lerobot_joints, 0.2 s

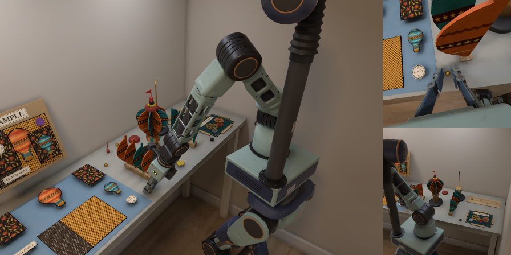R joints -96 41 -33 129 -13 -1 67, 285 375 24, 41 15 -90, 33 -94 -1, 24. Torso joints 377. Base. Camera -421 797 794, 64 -57 -52, -65 -76 3
{"j1.pos": -96.2, "j2.pos": 40.8, "j3.pos": -32.6, "j4.pos": 129.2, "j5.pos": -13.3, "j6.pos": -1.3, "j7.pos": 67.3, "grip.pos": 17, "t1.pos": 376.6, "forward.pos": 0.0, "left.pos": 0.0, "turn_left.pos": 0.0}

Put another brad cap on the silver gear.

{"j1.pos": -97.1, "j2.pos": 41.4, "j3.pos": -33.3, "j4.pos": 129.1, "j5.pos": -13.0, "j6.pos": -1.3, "j7.pos": 67.6, "grip.pos": 0, "t1.pos": 376.5, "forward.pos": 0.1, "left.pos": -0.2, "turn_left.pos": 0.0}
